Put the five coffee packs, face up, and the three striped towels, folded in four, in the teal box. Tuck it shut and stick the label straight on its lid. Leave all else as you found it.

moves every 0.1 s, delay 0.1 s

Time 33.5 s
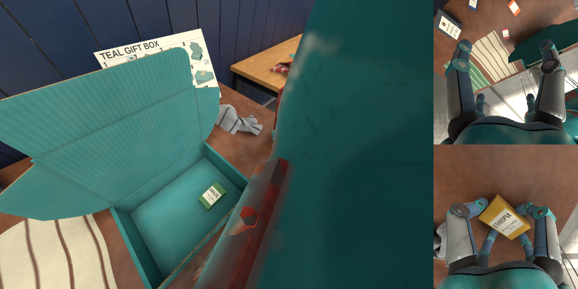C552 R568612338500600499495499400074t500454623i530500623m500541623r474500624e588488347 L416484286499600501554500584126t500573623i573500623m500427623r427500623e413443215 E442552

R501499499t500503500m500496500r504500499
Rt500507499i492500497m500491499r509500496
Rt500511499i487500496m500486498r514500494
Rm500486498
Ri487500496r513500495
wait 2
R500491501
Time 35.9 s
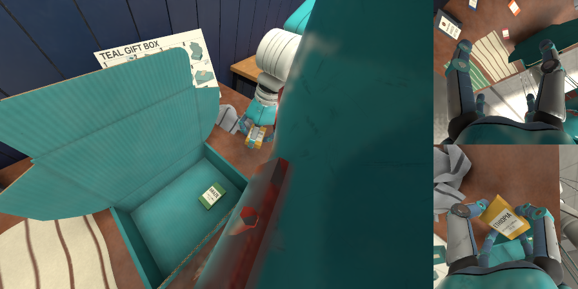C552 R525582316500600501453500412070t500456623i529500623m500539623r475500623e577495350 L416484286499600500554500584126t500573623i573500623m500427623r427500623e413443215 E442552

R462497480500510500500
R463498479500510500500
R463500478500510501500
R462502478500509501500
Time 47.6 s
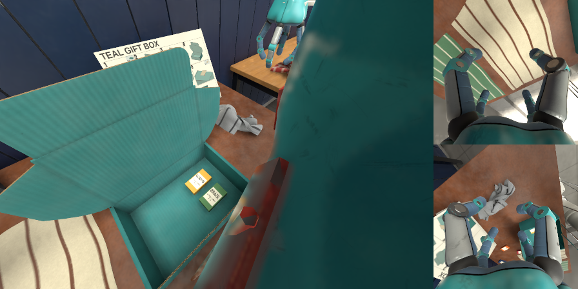C552 R541544357500600500448500415079t500451623i533500623m500543623r470500623e585433342 L393559232500600500561500579100t500557623i557500623m500444623r443500623e394481163 E442552

R500503500e500506501 L501503500e500505500
R501510500e500512500 L501510500e501514499
R501518499e499518501 L501518499e501523498
R500523499e499524503 L500523499e502528499
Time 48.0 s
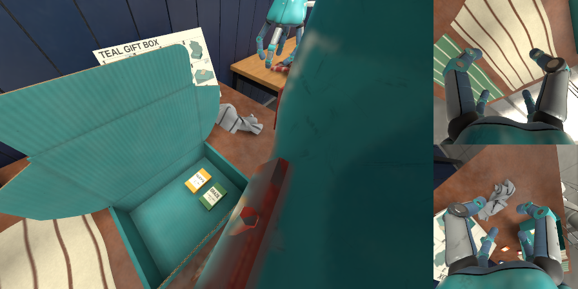C552 R541545357500600500448500415079t500451623i533500623m500543623r470500623e585435343 L393559232500600500561500579100t500557623i557500623m500444623r443500623e394484163 E442552

R500522500e500524503 L500523500e501526499
R501519500e500520501 L501519500e501523500
R501516500e499517499 L501515500e500520499
R501518499e499519500 L500518499e500522499
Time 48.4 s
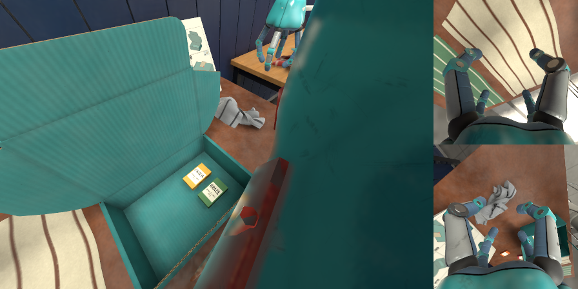C552 R541546357500600500448500415079t500451623i533500623m500543623r470500623e584436343 L393561232500600500561500579100t500557623i557500623m500444623r443500623e395486163 E442552

R501519499e499520500 L500519499e501523499
R500518500e499519500 L501518500e501523499
R500517500e499518500 L501517500e500522499
R501513500e499515498 L500513500e500520499
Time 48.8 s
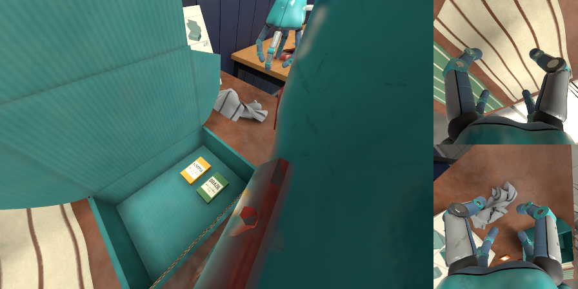C552 R541546357500600500448500415079t500451623i533500623m500543623r470500623e584436343 L393560232500600500561500579100t500557623i557500623m500444623r443500623e395487162 E442552

R501506499e499507497 L500506500e500513498
hold
hold
R501499500
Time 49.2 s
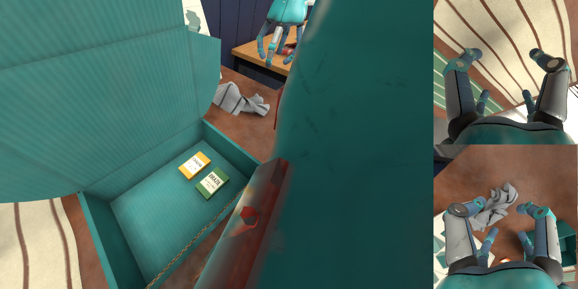C552 R541544356500600500448500415079t500451623i533500623m500543623r470500623e584432342 L393559232500600500561500579100t500557623i557500623m500444623r443500623e395485162 E442552

hold
hold
B500500494
B500500483
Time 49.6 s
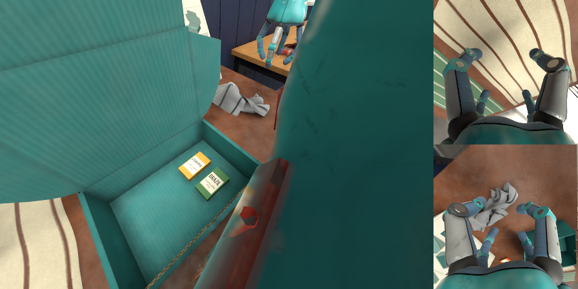C552 R541544356500600500448500415079t500451623i533500623m500543623r470500623e584433342 L393559232500600500561500579100t500557623i557500623m500444623r443500623e395486162 E442552

B500500467
R502499499 L502498500 B500499453
R502499500 B500498443
L500499501 B500496435
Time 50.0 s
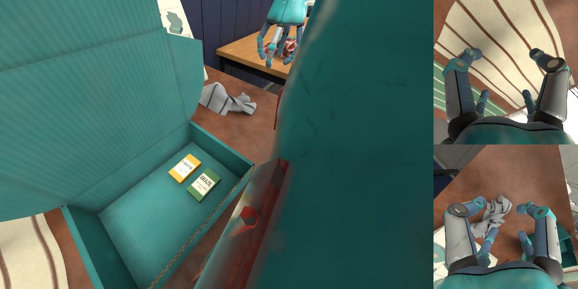C552 R541544356500600500448500415079t500451623i533500623m500543623r470500623e584433342 L393559232500600500561500579100t500557623i557500623m500444623r443500623e395486162 E442552

R501499500 B501495429
L500499500500501500500 B501493428
B500491431
L500499500 B500489437
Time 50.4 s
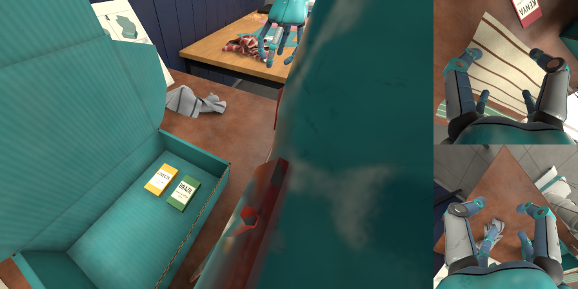C552 R542544356500600500448500415079t500451623i533500623m500543623r470500623e584432342 L393559232500600500562500579100t500557623i557500623m500444623r443500623e395486162 E442552

B500487444
B500485455
B499484466
R500499500 B500482478
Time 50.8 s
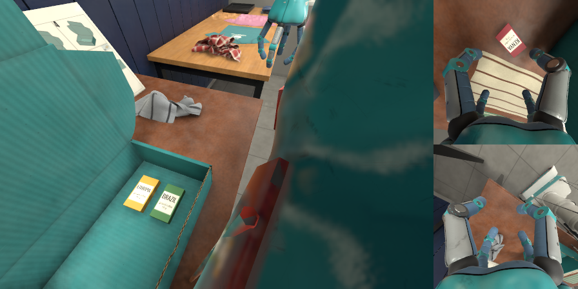C552 R542544356500600500448500415079t500451623i533500623m500543623r470500623e584432342 L393559232500600500562500579100t500557623i557500623m500444623r443500623e395486162 E442552

R500499500
R500499500 L501499499500499500500
hold
hold
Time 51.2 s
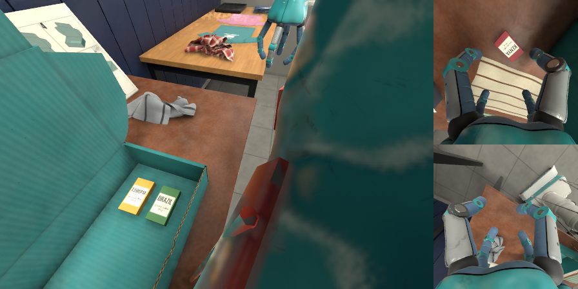C552 R541544357500600500448500415079t500451623i533500623m500543623r470500623e584433342 L393559232500600500561500579100t500557623i557500623m500444623r443500623e395486162 E442552

hold
hold
R500499500
hold
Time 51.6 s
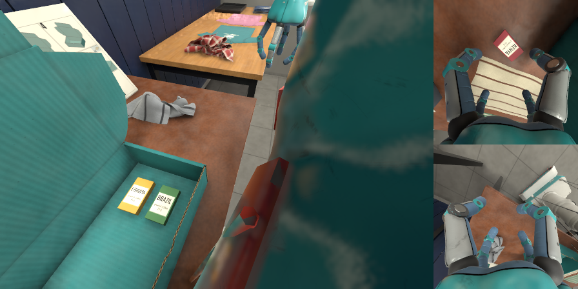C552 R541544357500600500448500415079t500451623i533500623m500543623r470500623e584433342 L393559232500600500561500579100t500557623i557500623m500444623r443500623e395486162 E442552

hold
L503511508t500498500i499500500m500501500r501500500 B500500500
L506525515500501500500t500496500i495500500m500505500r505500500
L509530514t500488500i482500500m500518500r518500500
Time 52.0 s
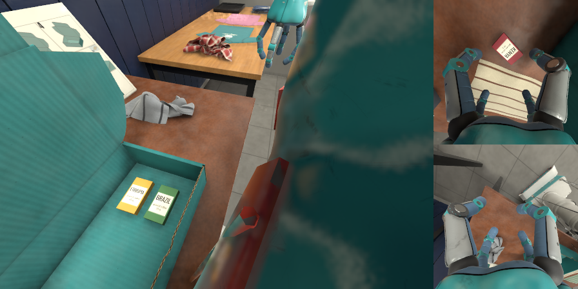C552 R541544357500600500448500415079t500451623i533500623m500543623r470500623e584433342 L394564236500600500562500579097t500555623i555500623m500445623r445500623e396489166 E442552

R498499501 L502533508t500497500i495500500m500505500r505500500
R496499501 L500535504t500502500i503500500m500497500r497500500
R498499500500499500500 L501532501
L502518499
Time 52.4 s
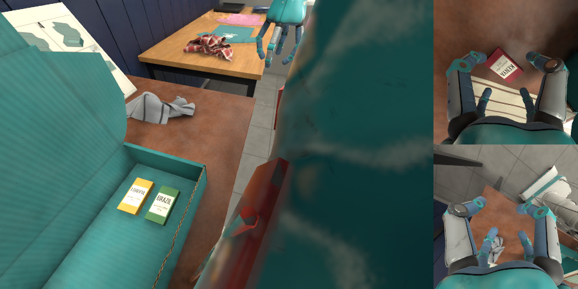C552 R541544357500600500448500414079t500451623i533500623m500543623r470500623e584433342 L395580238500600500562500579091t500553623i551500624m500449624r449500624e400498171 E442552

R503498499 L502504500
R502498499500501500500
R501499499 L500499501
hold
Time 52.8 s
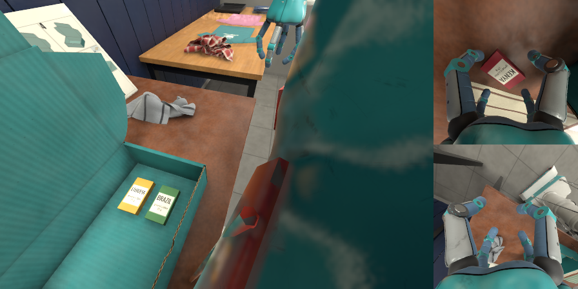C552 R541544357500600500448500415079t500451623i533500623m500543623r470500623e584433342 L395581238500600500562500579093t500554623i553500623m500447623r447500623e400499172 E442552

R503499499 L501498501
L501500501
L500503500
R500499500 L500504500
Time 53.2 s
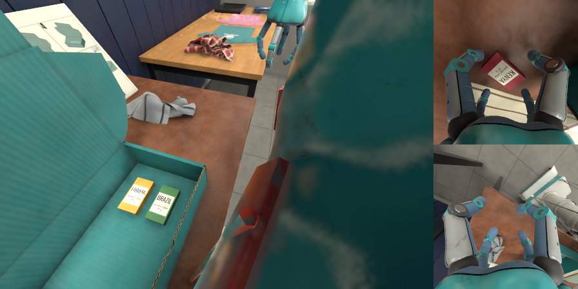C552 R541544357500600500448500415079t500451623i533500623m500543623r470500623e584433342 L395582239500600500562500579093t500554623i553500623m500447623r447500623e400499172 E442552

L500504500
L500504499
L500504499
L500504499
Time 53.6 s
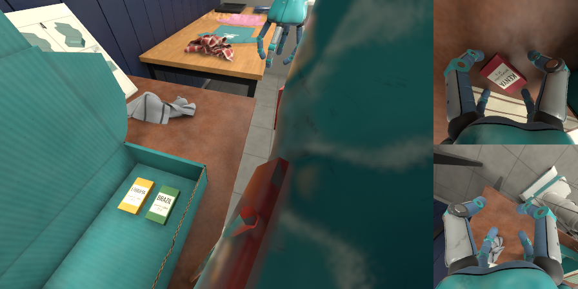C552 R541544357500600500448500415079t500451623i533500623m500543623r470500623e584433342 L395584239500600500562500579093t500554623i553500623m500447623r447500623e401500173 E442552

L500504499
L500504500
L500504500
L501499499
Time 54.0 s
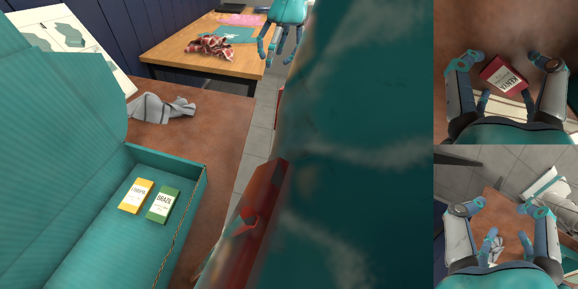C552 R541544357500600500448500415079t500451623i533500623m500543623r470500623e584433342 L394586239499600500562500579093t500554623i552500623m500447623r447500623e401501173 E442552

L501498499i502500500
hold
hold
hold
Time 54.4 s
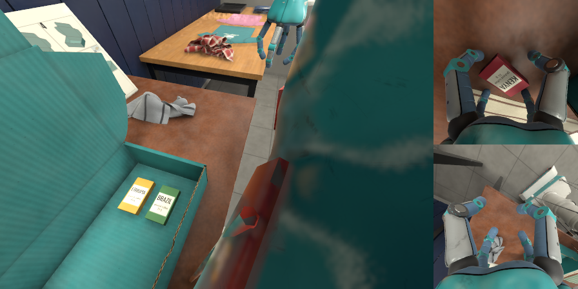C552 R541544357500600500448500415079t500451623i533500623m500543623r470500623e584433342 L395586238500600500562500579093t500553623i554500623m500447623r447500623e401501173 E442552

hold
Lt500495500i495500500m500504500r504500500
hold
L501498500i495500500m500504500r504500500
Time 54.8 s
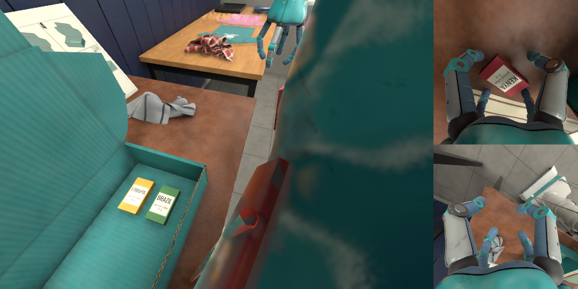C552 R541544357500600500448500415079t500451623i533500623m500543623r470500623e584433342 L395586239500600500562500579087t500550623i551500623m500449623r449500623e401501173 E442552

Lt500498500i495500500m500504500r505500500
Li495500500m500505500r505500500
Lt500498500i495500500r505500500
Lt500498500i495500500m500505500r505500500
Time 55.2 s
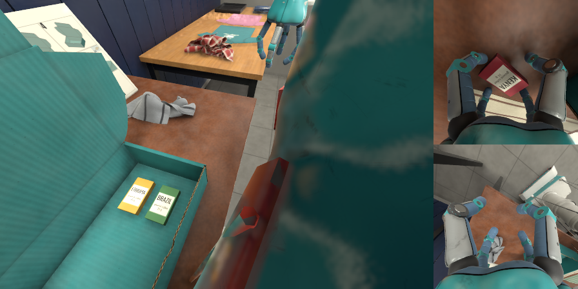C552 R541544357500600500448500415079t500451623i533500623m500543623r470500623e584433342 L395586239500600500562500579081t500548623i545500623m500454623r454500623e401501173 E442552

Lt500497500i495500500m500505500r505500500
Lt500496500i495500500m500505500r505500500
Lt500495500i499500500m500505500r500500499
Lt500495500i501500500m500505500r499500500
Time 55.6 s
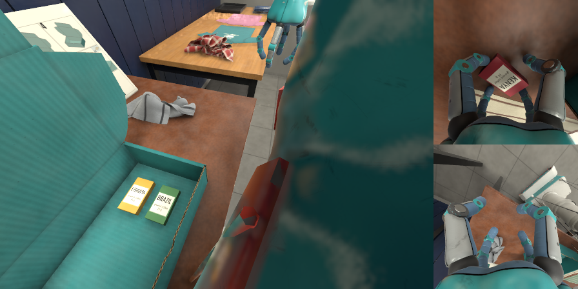C552 R541544357500600500448500415079t500451623i533500623m500543623r470500623e584433342 L395586239500600500562500579071t500543623i543500623m500459623r457500623e401501173 E442552

Lt500495500m500505500
Lt500495500m500505500
Lt500495500m500505500
Lt500495500m500506500
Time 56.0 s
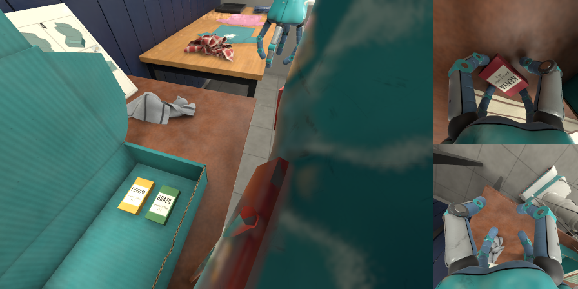C552 R541544357500600500448500415079t500451623i533500623m500543623r470500623e584433342 L395586239500600500562500579059t500537623i544500623m500465623r456500623e401501173 E442552

Lt500495500m500506500
Lt500494500m500506500
Lt500494500m500506500
Lt500494500m500506500
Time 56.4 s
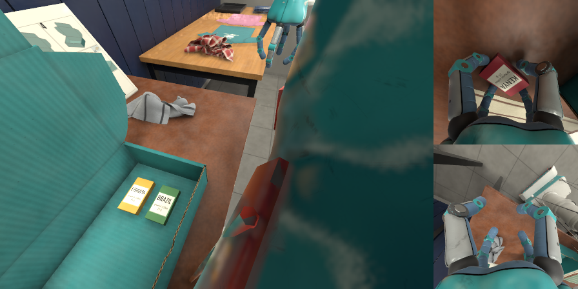C552 R541544357500600500448500415079t500451623i533500623m500543623r470500623e584433342 L395586239500600500562500579046t500530623i544500623m500471624r456500623e401501173 E442552

Lt500494500m500506500
Lt500498499i498500500m500503499r502500500
Lt500495498i492500499m500508497r508500499
Lt500492496i486500498m500514494r514500498
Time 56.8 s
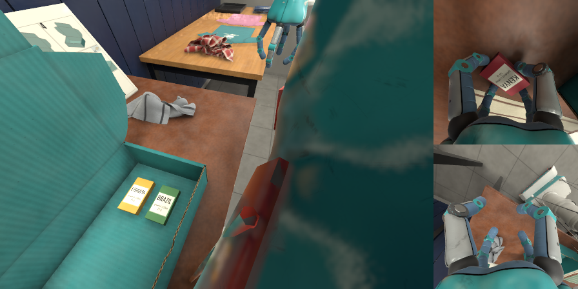C552 R541544357500600500448500415079t500451623i533500623m500543623r470500623e584433342 L395586239500600500562500579042t500528623i543500623m500473624r457500623e401501173 E442552

Lt500490497i486500498m500515494r514500498
hold
Lt500491497
hold
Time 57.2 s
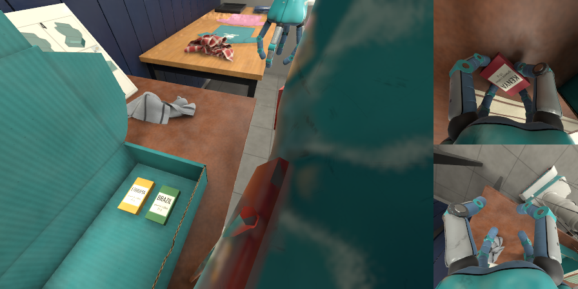C552 R541544357500600500448500415079t500451623i533500623m500543623r470500623e584433342 L395586239500600500562500579040t500527623i541500623m500474623r458500623e401501173 E442552

hold
L500492500
L500484499
L499476498
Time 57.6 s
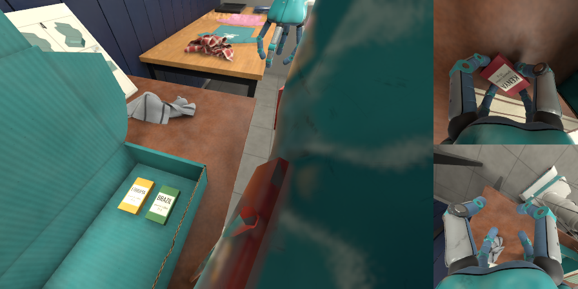C552 R541544357500600500448500415079t500451623i533500623m500543623r470500623e584433342 L395583239500600500562500579040t500527623i541500623m500474623r458500623e400499172 E442552

L498471497
L495466495
L494464492
L493467490
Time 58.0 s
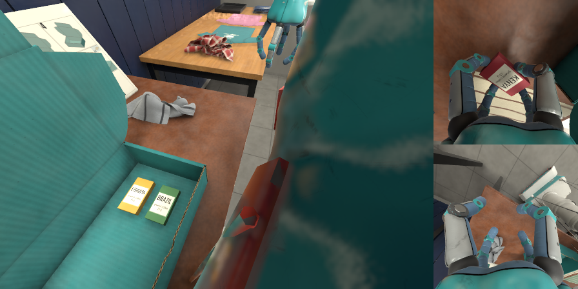C552 R541544357500600500448500415079t500451623i533500623m500543623r470500623e584433342 L393569236500600500562500579040t500527623i541500623m500474623r458500623e397491167 E442552

L492473490
L493480491
L496486493
L498492496
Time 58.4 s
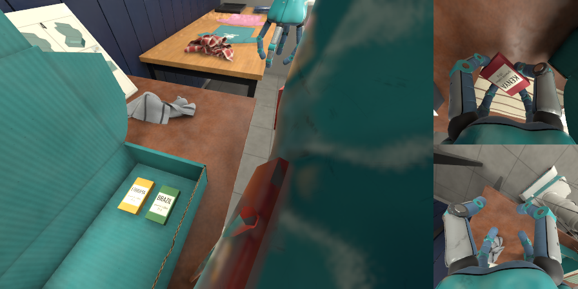C552 R541544357500600500448500415079t500451623i533500623m500543623r470500623e584433342 L390560232500600500562500579040t500527623i541500623m500474623r458500623e395486163 E442552

hold
hold
B500500501
B500500509
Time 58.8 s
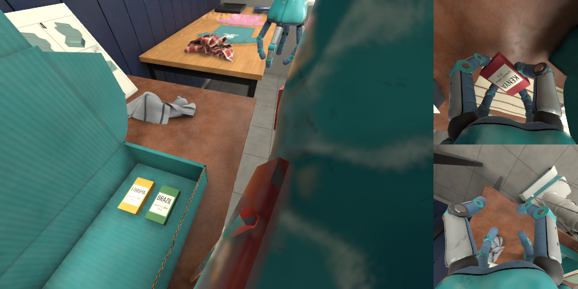C552 R541544357500600500448500415079t500451623i533500623m500543623r470500623e584433342 L389559232500600500562500579040t500527623i541500623m500474623r458500623e395486163 E442552

B500500523
R500499500 B500500541
B500501554
R498499500 L499499499 B500503564
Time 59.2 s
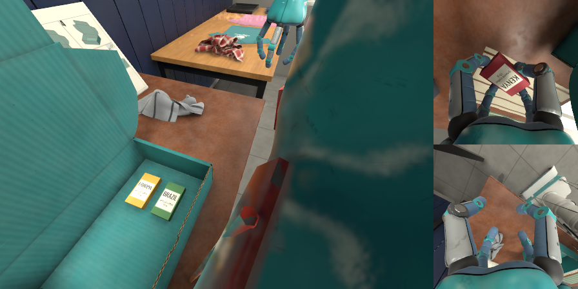C552 R541544357500600500448500415079t500451623i533500623m500543623r470500623e584433342 L389559232500600500562500579040t500527623i541500623m500474623r458500623e395486163 E442552

B500504569
L501499499 B500505569
B500507564
B500510555
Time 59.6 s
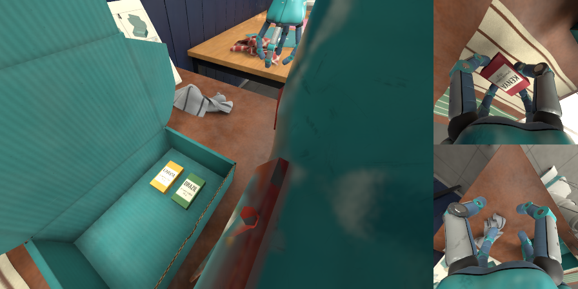C552 R541544357500600500448500415079t500451623i533500623m500543623r470500623e584433343 L390559232500600500562500579040t500527623i541500623m500474623r458500623e395486162 E442552

B500511543
L500498500 B500513528
R502499499 B500514512
R503499499 L501498501
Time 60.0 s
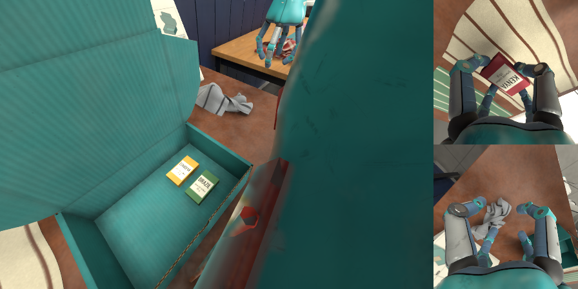C552 R541544357500600500448500415079t500451623i533500623m500543623r470500623e584433342 L390559232500600500562500579040t500527623i541500623m500474623r458500623e395485162 E442552

R503498499
hold
hold
hold
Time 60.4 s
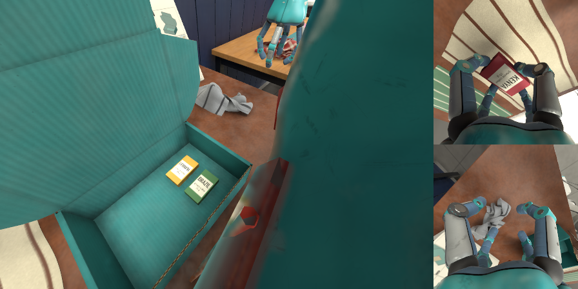C552 R541544357500600500448500415079t500451623i533500623m500543623r470500623e584433342 L390559232500600500562500579040t500527623i541500623m500474623r458500623e395486162 E442552

hold
hold
hold
hold
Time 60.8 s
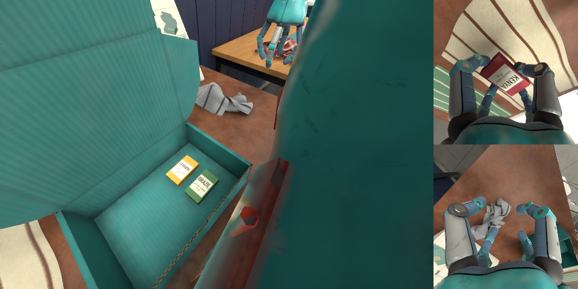C552 R541544357500600500448500415079t500451623i533500623m500543623r470500623e584433342 L390559232500600500562500579040t500527623i541500623m500474623r458500623e395486163 E442552

L504498497500503500500 B500500500
L509497493500506500500
L513496488500509500500
L516496488500512500500
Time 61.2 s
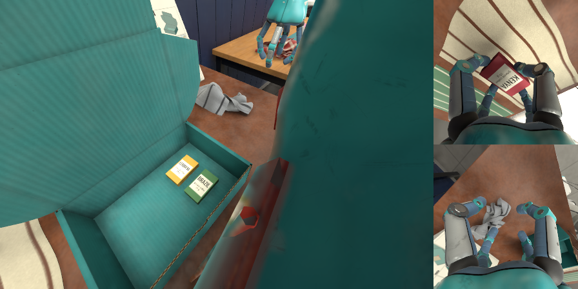C552 R541544357500600500448500415079t500451623i533500623m500543623r470500623e584433342 L393558230500600500568500573040t500527623i541500623m500474623r458500623e395485160 E442552

R501499500 L518497488500514500500
L521496486500516500500
L522496486500516499500
L521496487500516499500
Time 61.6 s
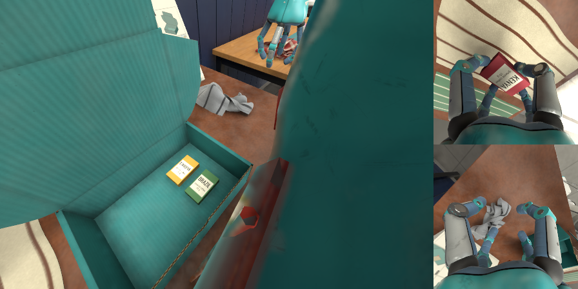C552 R542544357500600500448500415079t500451623i533500623m500543623r470500623e584432342 L401557224500600500583500556040t500527623i541500623m500474623r458500623e395483154 E442552

L519497489500516500500
L518498492500517500500
L517498494500517500500
L517498496500516500500
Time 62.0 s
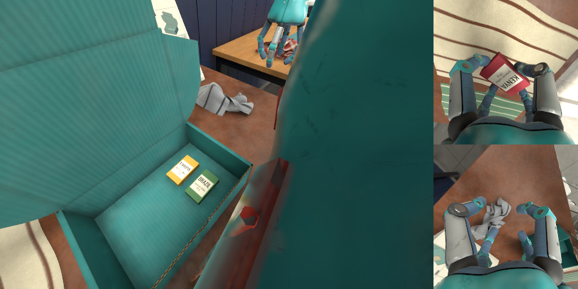C552 R542544357500600500448500415079t500451623i533500623m500543623r470500623e584432342 L409557220500600500595500532040t500527623i541500623m500474623r458500623e395482152 E442552

L518498499500516500500
L520499501500516500500
L521499504500516500500
L523499507500516499500
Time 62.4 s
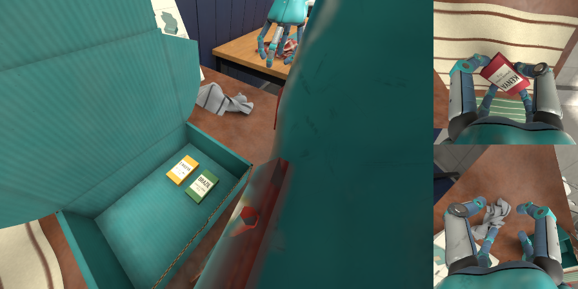C552 R542544357500600500448500415079t500451623i533500623m500543623r470500623e584432342 L418557220500600500600500508040t500527623i541500623m500474623r458500623e395483154 E442552

L524499509500516499500
R500499500 L524499512500516500500
R499499500 L524498515500516500500
L525498517500517500500
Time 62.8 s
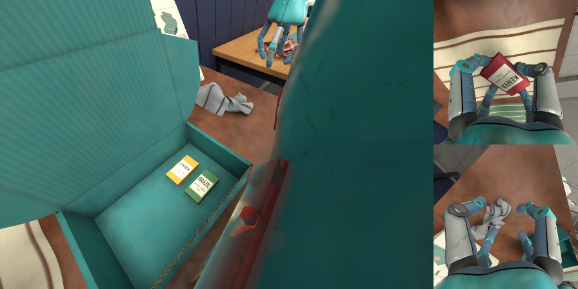C552 R541544357500600500448500415079t500451623i533500623m500543623r470500623e584433342 L428557226500600500599500483040t500527623i541500623m500474623r458500623e395485164 E442552

L526499521500517500500
L526499526500516500500
L526500531500515500500
L526501534500514500500
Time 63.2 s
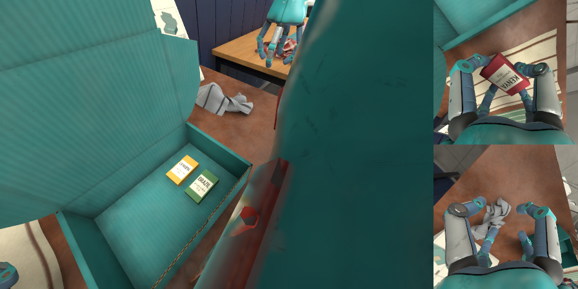C552 R541544357500600500448500415079t500451623i533500623m500543623r470500623e584433342 L440557237500600500591500459040t500527623i541500623m500474623r458500623e397488180 E442552

L526501535500512500500
L526502535500511500500
L525502535500510500500
L524502535501509500500
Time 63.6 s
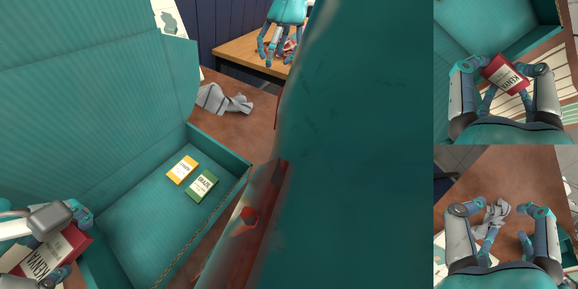C552 R541544357500600500448500415079t500451623i533500623m500543623r470500623e584433342 L451558253500600499583500444040t500527623i541500623m500474623r458500623e405491199 E442552

L521502532501507500500
L517502527500506500500
L512501521500504500500
L509500515501502499500
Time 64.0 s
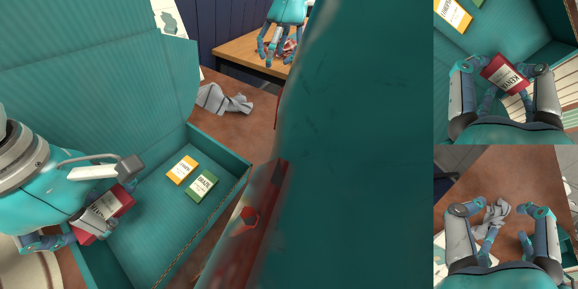C552 R541544357500600500448500415079t500451623i533500623m500543623r470500623e584433342 L459560265500600499577500436040t500527623i541500623m500474623r458500623e413492211 E442552

L505499507
hold
hold
L499504501500501501500
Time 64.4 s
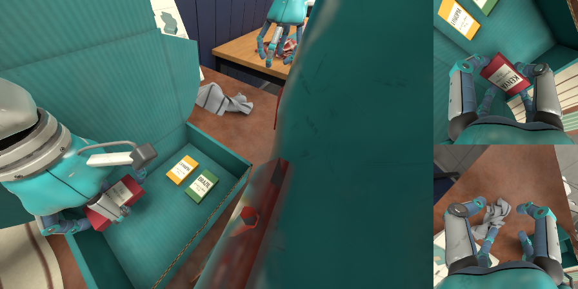C552 R541544357500600500448500415079t500451623i533500623m500543623r470500623e584433342 L460560267500600500577500436040t500527623i541500623m500474623r458500623e414492213 E442552

L498510503
L498516505500500500500
L498521505
L499527503
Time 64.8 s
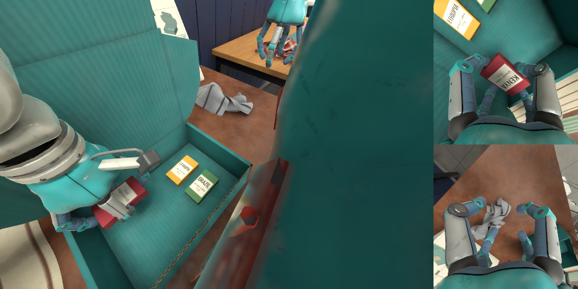C552 R541544357500600500448500415079t500451623i533500623m500543623r470500623e584433342 L459567269500600500576500435040t500527623i541500623m500474623r458500623e416495213 E442552

L500530501
L501527499
L500522499m499513496
L500517500
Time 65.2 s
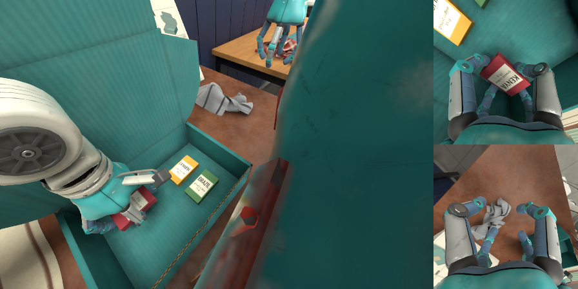C552 R541544357500600500448500415079t500451623i533500623m500543623r470500623e584433342 L459579269500600500576500436040t500527623i541500623m500474623r458500623e420501213 E442552

L501511500
L500505499
L500501499
hold
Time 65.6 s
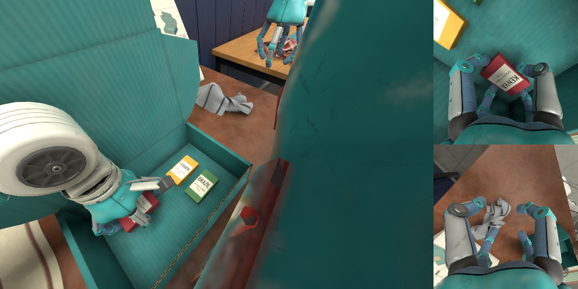C552 R541544357500600500448500415079t500451623i533500623m500543623r470500623e584433342 L459583269500600500576500435040t500527623i541500623m500474623r458500623e421503213 E442552

hold
L500499500
L500502500
L501504500
